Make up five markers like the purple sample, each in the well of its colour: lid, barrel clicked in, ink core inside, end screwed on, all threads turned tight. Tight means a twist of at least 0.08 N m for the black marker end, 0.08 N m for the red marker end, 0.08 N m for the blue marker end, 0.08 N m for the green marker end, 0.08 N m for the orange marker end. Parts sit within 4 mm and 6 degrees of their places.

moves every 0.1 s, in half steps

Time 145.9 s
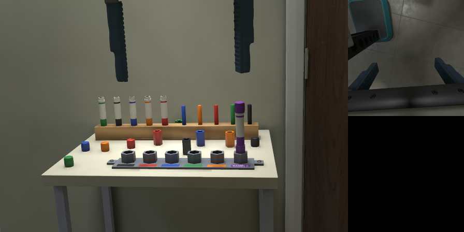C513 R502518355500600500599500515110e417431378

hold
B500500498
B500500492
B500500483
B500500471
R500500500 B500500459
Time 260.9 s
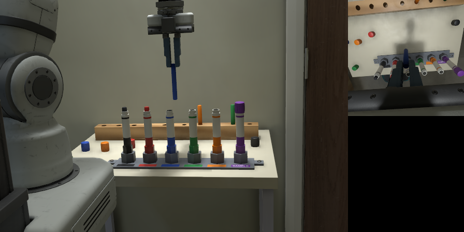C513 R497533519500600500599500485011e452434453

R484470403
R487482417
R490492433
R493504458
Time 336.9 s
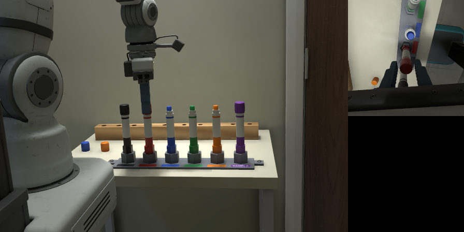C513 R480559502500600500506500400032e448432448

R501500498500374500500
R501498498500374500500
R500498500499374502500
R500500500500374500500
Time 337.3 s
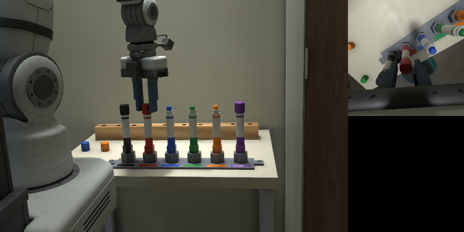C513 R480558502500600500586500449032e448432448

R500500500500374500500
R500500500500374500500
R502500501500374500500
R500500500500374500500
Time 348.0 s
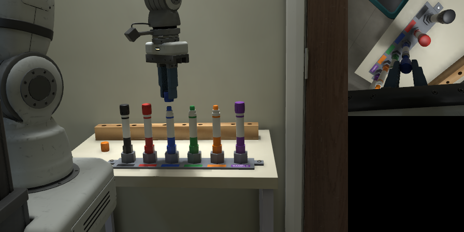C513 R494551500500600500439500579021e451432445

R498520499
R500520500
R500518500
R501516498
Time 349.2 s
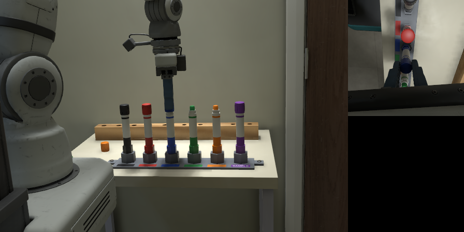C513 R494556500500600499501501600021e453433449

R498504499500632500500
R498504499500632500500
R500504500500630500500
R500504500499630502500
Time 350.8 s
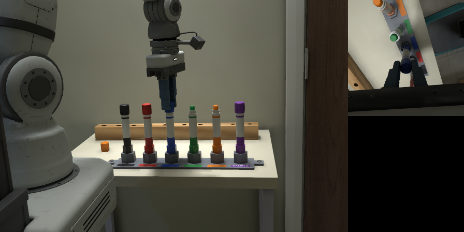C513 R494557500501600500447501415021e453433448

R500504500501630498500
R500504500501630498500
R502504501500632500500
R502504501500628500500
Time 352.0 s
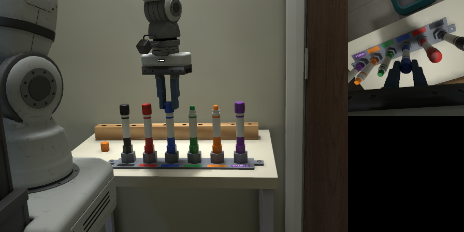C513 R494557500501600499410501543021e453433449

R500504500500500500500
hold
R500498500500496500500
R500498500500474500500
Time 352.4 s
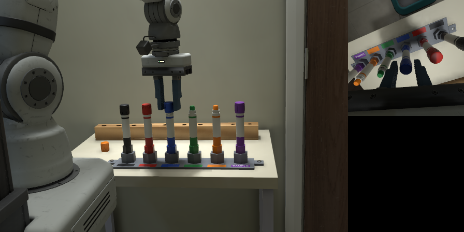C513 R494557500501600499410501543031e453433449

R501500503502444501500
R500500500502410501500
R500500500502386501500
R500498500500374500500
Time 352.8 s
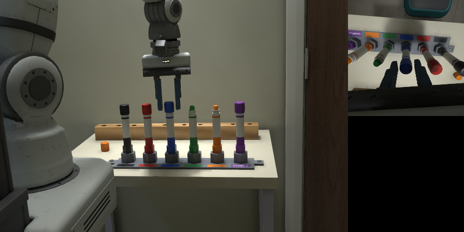C513 R494557500501600500401501489031e453433449

R500500500500370500500
R500500500500370500500
R498500499500372500500
R500500500500372500500
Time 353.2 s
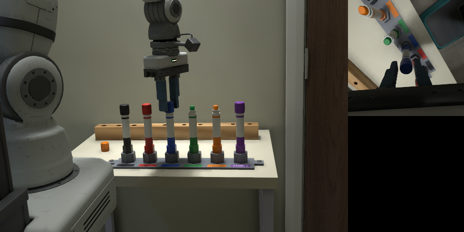C513 R494557500501600500446501416031e453433449

R500500500500370500500
R500500500499370502500
R501500498500370500500
R501500498500372500500
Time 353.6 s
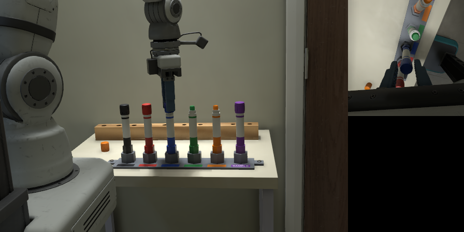C513 R494557500500600500532500405031e453433449

R501500498500372500500
R500498500500370500500
R500500500500370500500
R500500500500370500500
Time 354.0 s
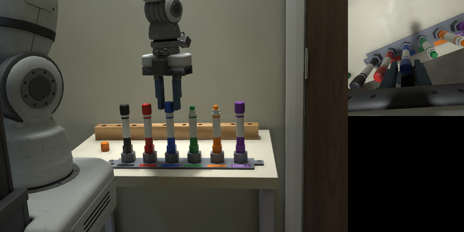C513 R494557500500600501594500466031e453433449

R500500500500370500500
R500500500500372500500
R500500500500372500500
R500500500500370500500
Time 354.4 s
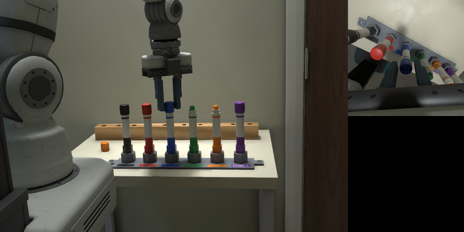C513 R494558499500600500586500551031e454433449

R502498501500370500500
R500498500500370500500
R500500500500372500500
R500500500500372500500
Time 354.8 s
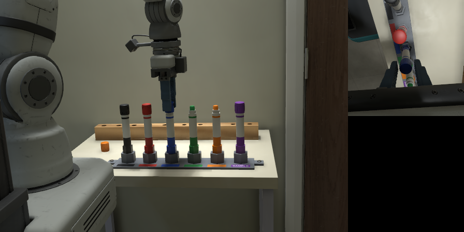C513 R494557500500600500514500599031e454433449

R500500500500376500500
R500500500500398500500
R500500500500426500484
R500500500500460500500
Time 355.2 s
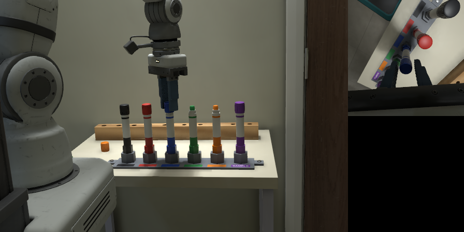C513 R494557500500600500446501584031e454433449

hold
hold
hold
hold
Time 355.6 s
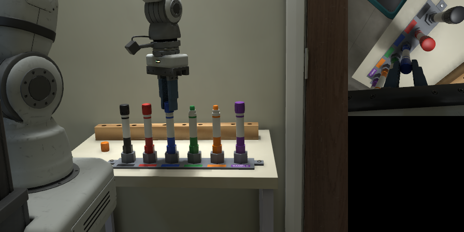C513 R494557500500600500440501580021e454433449

R500500500500504500493
R500500500500528500504
R500500500500556500500
R500500500500590500500
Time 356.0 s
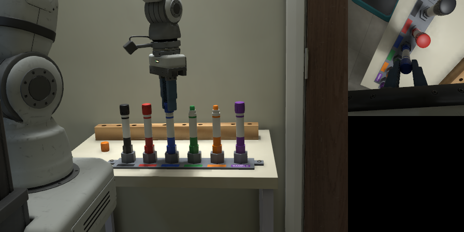C513 R494557500500600500462500593021e454433449

R500500500500614500500
R500500500500626500500
R500500500501630498500
R500500500501630498500
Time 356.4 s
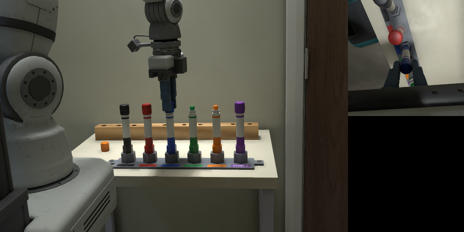C513 R494558500500600500546500589021e454433449

R500500500500630500500
R500500500500630500500
R500500500500630500500
R498500499501630498500
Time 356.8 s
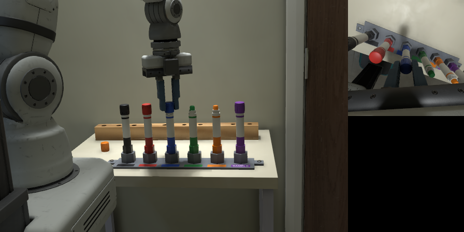C513 R494558500500600500598500519021e454433449

R500500500500630500500
R500500500500630500500
R500500500500630500500
R500500500500630500500
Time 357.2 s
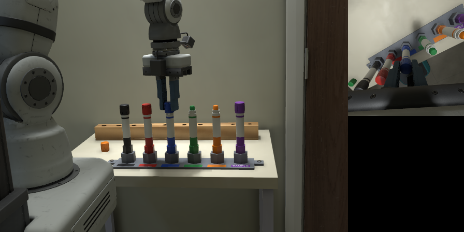C513 R494558500500600500576500435021e454433449

R500500500500630500500
R500500500500630500500
R500500500500628500500
R500500500500628500500
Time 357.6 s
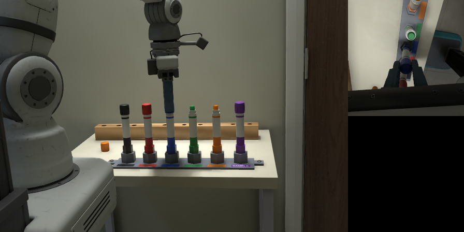C513 R494558500500600500498500400021e454433449

R500500500500630500500
R500500500500630500500
R500500500500630500500
R500500500500630500500
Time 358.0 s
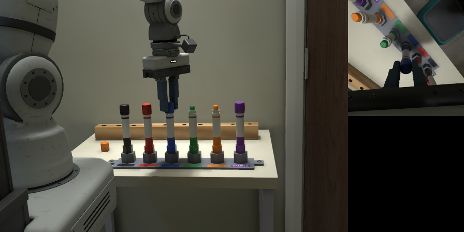C513 R494558500500600500428501431021e454433449

R500500500500630500500
R500500500500630500500
R500500500500626500500
R500500500500602500500
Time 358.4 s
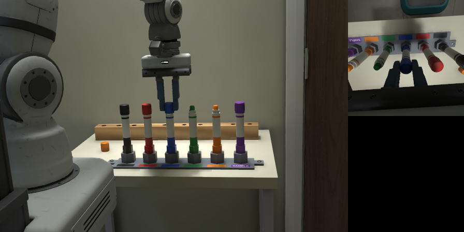C513 R494558500500600500401500512021e454433449

R500500500500574500500
R500500500500540500500
hold
hold
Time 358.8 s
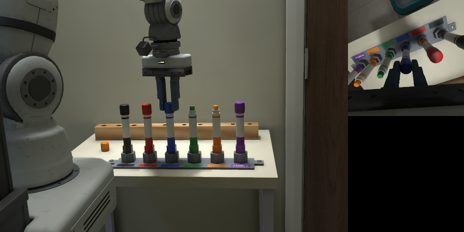C513 R494558500501600500411500545021e454433449

hold
R500500500500500500510
hold
hold
hold
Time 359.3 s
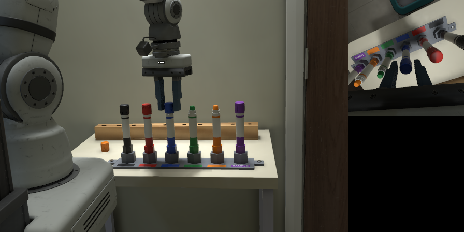C513 R494558500501600500411500545031e454433449

R500498500500486500500
R500498500500460500500
R500500500500426500500
R500500500500398500500
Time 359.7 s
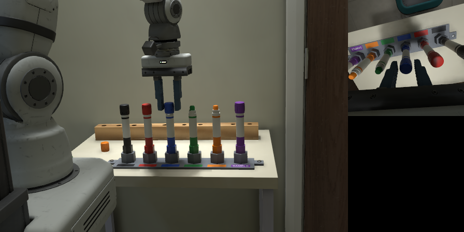C513 R494558500501600500402501521031e454433449

R500500500500380500500
R500500500500374500500
R498500499500372500500
R498500499499372502500
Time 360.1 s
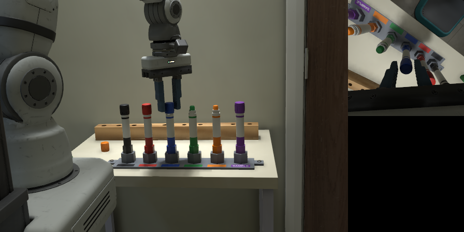C513 R494558500501600500420501441031e454433449

R500498500499372502500
R500500500500372500500
R500500500500372500500
R498500499500372500500
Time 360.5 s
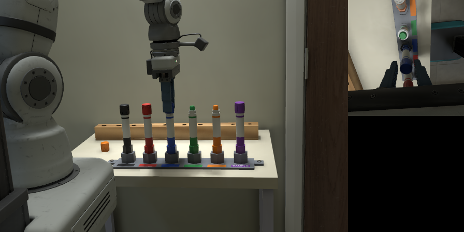C513 R494558500501600500495500400031e454433449

R500500500500372500500
R501500498500374500500
R501498498500374500500
R501498498500372500500
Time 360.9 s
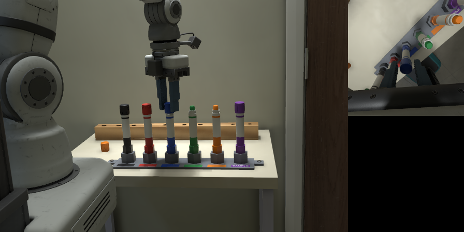C513 R494558499501600500574500432031e453433449

R500500500500372500500
R500500500500372500500
R500500500500372500500
R502500501500372500500
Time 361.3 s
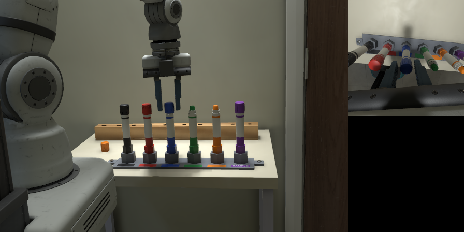C513 R494558499500600501599500514031e454433449

R502500501500372500500
R502500501498374499500
R500500500500374500500
R500500500500372500500
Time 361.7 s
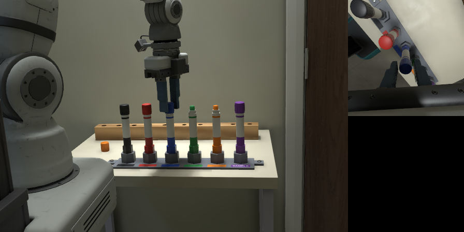C513 R494558500501600500562500579031e454433449

R500500500500372500500
R500500500500372500500
R500500500500386500500
R500498500500412500500
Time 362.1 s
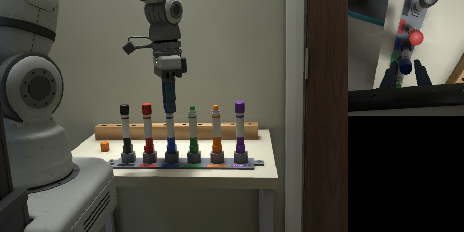C513 R494558500500600500478500598031e454433449

R500498500500446500484
R500500500500476500500
R500500500
hold
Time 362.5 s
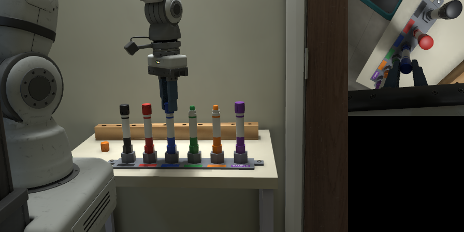C513 R494558500500600500448500585022e454433449

hold
R500500500500500500493
R500500500500514500504
R500500500500540500500
R500500500500574500500
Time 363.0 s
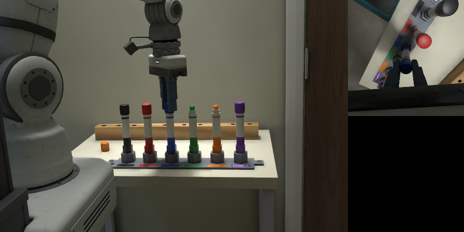C513 R494558500500600500458500591021e454433449

R500500500500602500500
R500500500500620500500
R500500500500626500500
R500500500500628500500
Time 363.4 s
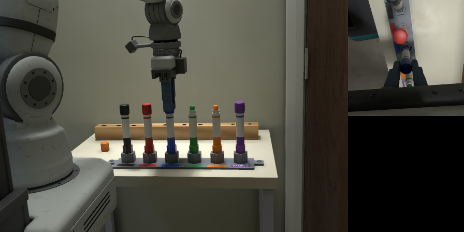C513 R494558500500600500533500594021e454433449

R500500500500628500500
R500500500500628500500
R498500499500628500500
R498500499501628498500
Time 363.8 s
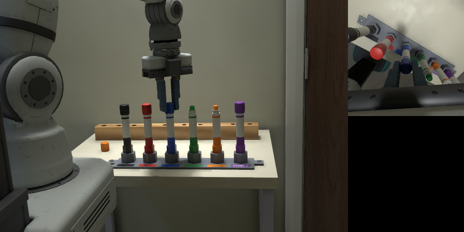C513 R494558500500600500594500535021e454433449

R500500500500628500500
R500500500500626500500
R500500500500628500500
R500500500500628500500
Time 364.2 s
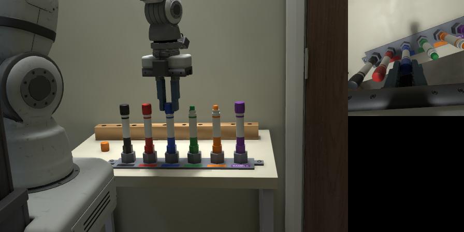C513 R494558499500600500592500460021e454433449

R500500500500628500500
R500500500500628500500
R499500502500628500500
R499500502500628500500
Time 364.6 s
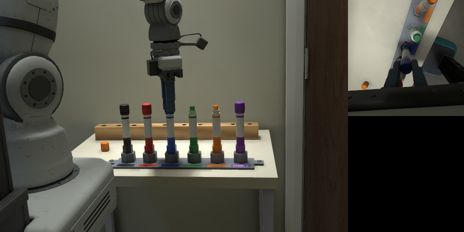C513 R494558500500600500516500401021e454433449

R500500500500626500500
R500500500500628500500
R500500500500628500500
R500500500500628500500
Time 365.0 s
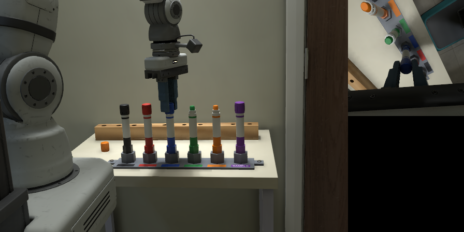C513 R494558500500600500434500425021e454433449

R500500500500628500500
R500500500500628500500
R500500500500628500500
R500500500500612500500
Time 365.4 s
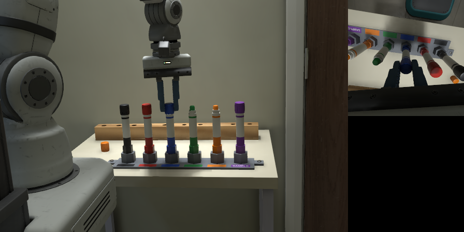C513 R494558500500600500400500503021e454433449

R500500500500588500500
R500500500500554500500
R500500500500526500500
hold
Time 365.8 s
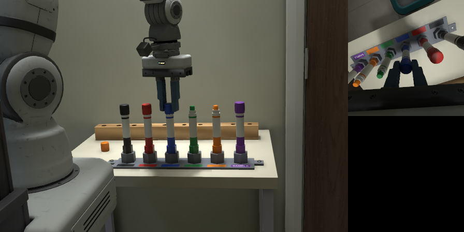C513 R494558500500600500411500545021e454433449

hold
R500500500500500500510
hold
hold
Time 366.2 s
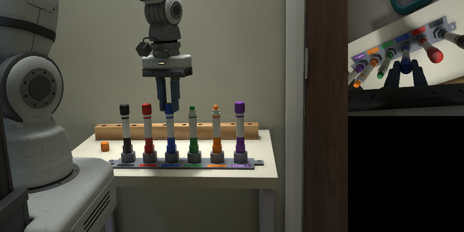C513 R494558500500600500411500545026e454433450

hold
R500500500500494500500
R500500500500472500500
R500500500500444500500
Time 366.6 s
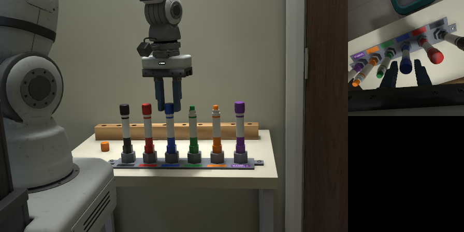C513 R494558500500600500408500539031e454433450

R500500500500412500500
R500500500500390500500
R500498500500378500500
R498498499500374500500
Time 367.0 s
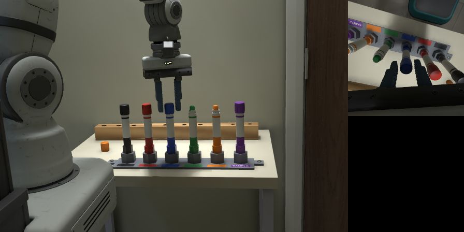C513 R494558500501600500402501481031e454433450

R498500499500374500500
R498500499500374500500
R500500500499374502500
R500500500499374502500
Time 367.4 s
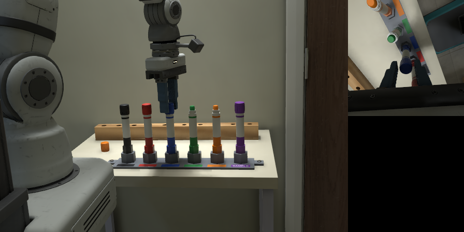C513 R494558500500600500461500408031e454433449

R500500500500374500500
R500500500500378500500
R501498498500400500500
R501500498500428500481
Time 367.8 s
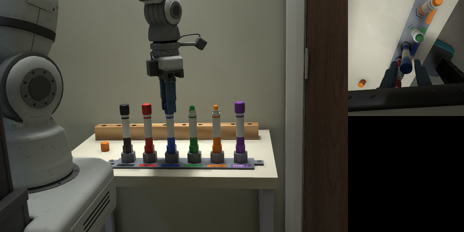C513 R494558500500600500540500408031e454433449

R500500500500462500500
R500500500500484500500
hold
hold
